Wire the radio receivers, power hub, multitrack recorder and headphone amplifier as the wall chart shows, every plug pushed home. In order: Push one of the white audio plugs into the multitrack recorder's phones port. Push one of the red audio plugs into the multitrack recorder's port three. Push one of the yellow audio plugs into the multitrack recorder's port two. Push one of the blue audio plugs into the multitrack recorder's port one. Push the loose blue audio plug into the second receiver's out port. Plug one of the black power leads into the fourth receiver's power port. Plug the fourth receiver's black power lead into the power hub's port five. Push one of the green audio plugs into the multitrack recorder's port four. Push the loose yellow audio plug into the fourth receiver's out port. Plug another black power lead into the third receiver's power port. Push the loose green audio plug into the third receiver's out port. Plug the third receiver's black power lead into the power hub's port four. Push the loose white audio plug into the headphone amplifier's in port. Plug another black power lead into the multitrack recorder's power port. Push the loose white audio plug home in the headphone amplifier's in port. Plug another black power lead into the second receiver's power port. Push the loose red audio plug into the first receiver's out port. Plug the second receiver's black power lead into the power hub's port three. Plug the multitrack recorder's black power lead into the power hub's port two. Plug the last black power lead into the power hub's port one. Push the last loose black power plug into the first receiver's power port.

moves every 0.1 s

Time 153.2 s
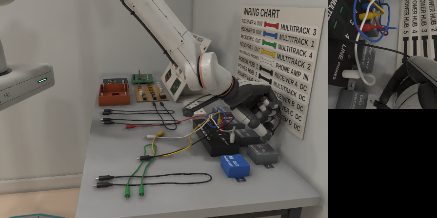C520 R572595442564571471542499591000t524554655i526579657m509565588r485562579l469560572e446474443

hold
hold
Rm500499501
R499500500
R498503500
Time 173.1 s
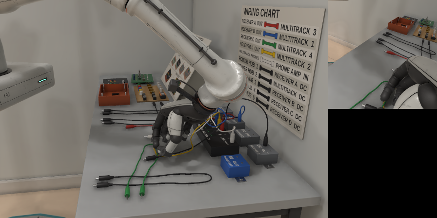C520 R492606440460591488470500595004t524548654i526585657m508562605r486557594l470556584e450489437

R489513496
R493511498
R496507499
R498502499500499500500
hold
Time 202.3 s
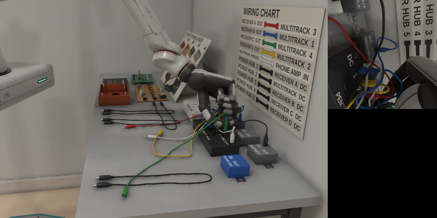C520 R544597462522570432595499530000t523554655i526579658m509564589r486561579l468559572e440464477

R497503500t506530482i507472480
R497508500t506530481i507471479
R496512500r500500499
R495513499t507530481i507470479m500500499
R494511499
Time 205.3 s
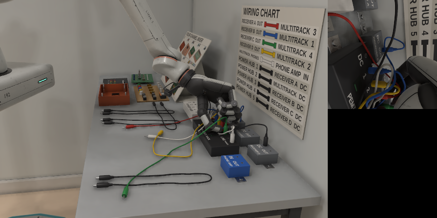C520 R544601462521570432595500530001t524550654i526584656m509562603r486557591l470555582e442467478

R495479505t501497500i500501500r500500502
R493469508t500501500i500499500
R493457509i500498500
R492452510i500498500m500500498
R489455516
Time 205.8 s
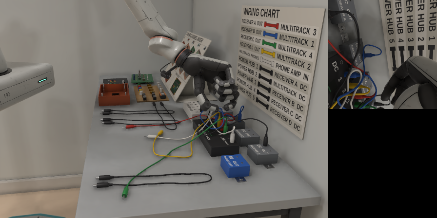C520 R541583467522570432595499530005t525548655i525586657m509562608r486557594l470555585e433454478

R484462525m500500498
R480477534
R478490537
R480497533
R485498525
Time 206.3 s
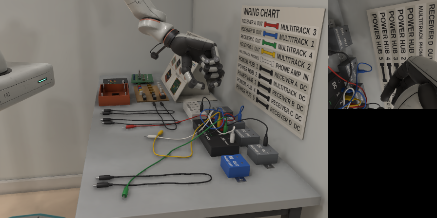C520 R532572483522570432595499530004t525548655i525585657m509562606r486557594l470555585e423446485

R490499515
R494500508
R497500503
hold
hold
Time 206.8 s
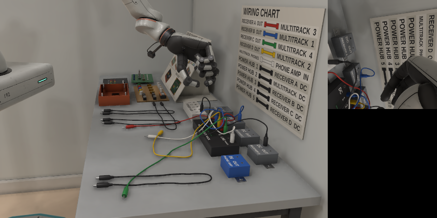C520 R529572489521570432595500530004t525548655i525585657m509562606r486557594l470555585e422446487

hold
B501498500
B503493500
B506485500
B509476500
B513469500
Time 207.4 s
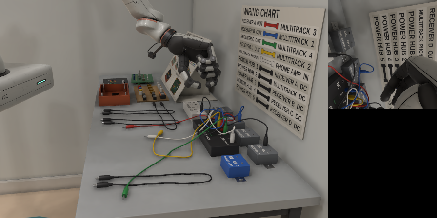C520 R530572483521570432595500530004t525548655i525585657m509562606r486557594l470555585e423446481

B516462500
R499499499 B518456500
B520450500
B522445499
B523441499
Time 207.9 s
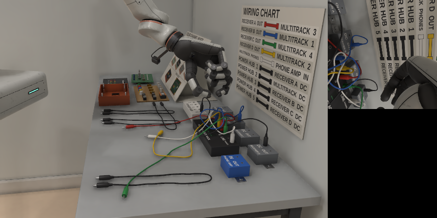C520 R534572456521570432596500530004t525548655i525585657m509562606r486557594l470555585e428446454

B525438500
B525437500
B526436500
B526436500
B525437500
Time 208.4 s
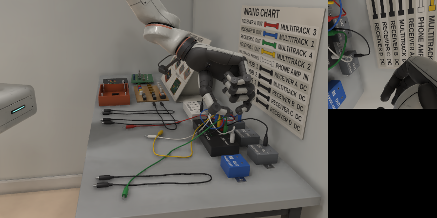C520 R540572423521570432595500530004t525548655i525585657m509562606r486557594l470555585e434446417

B524439499
B523443499
B522447500
B519452500
B517457500
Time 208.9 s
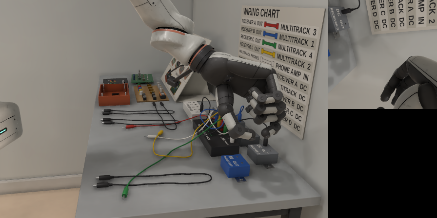C520 R546572386521570432596500530004t525548655i525585657m509562606r486557594l470555585e440446384

B514464500
B512471500
R499499500500500500500 B509479500
B506487500
hold
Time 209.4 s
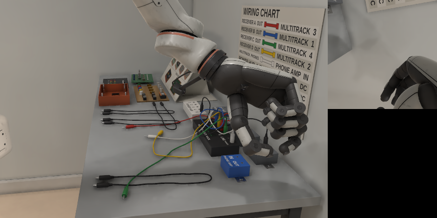C520 R549572371521571432596500530004t525548655i525585657m509562606r486557594l470555585e442446369

hold
hold
hold
hold
R497499503501500500500
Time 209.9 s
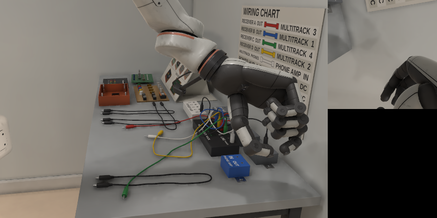C520 R549572371521570432596500530004t525548655i525585657m509562606r486557594l470555585e442446369

R493498508502501500500
R487498518504502500500
R481498527506503500500
R476498536509504500500
R472497542512505500500
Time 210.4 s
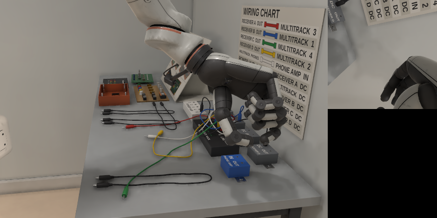C520 R541572383519577438597497525004t525548655i525585657m509562606r486557594l470555585e438444373

R470497545514506501500
R469497546515507501500
R470498545516507501500
R469498545517507501500
R469498545518507501500
